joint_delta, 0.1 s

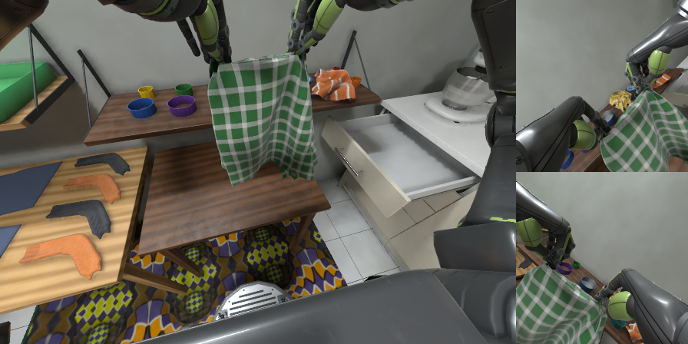R joints 104 55 -52 119 80 -84 49, 440 -163 1334, 35 23 -91, 87 28 41, 0, tips 10 53 121, 22 55 127, 4 66 125, -12 53 120, -27 55 109. L joints 112 22 -62 114 65 -93 73, 427 -29 1334, 36 -22 -91, -87 26 -41, 0, tips 10 -55 118, 22 -48 125, 5 -69 124, -13 -55 122, -28 -56 109. Torso joints 469. Base. Head -12 50. Camera 99 -19 1433, 63 -13 -77, -21 -98 0

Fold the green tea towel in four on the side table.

R501500500500500499500500t508522488i497477490m501495498r500500500l500500500 L500501501501501500499500t509485491i497518491m500503499r500500500
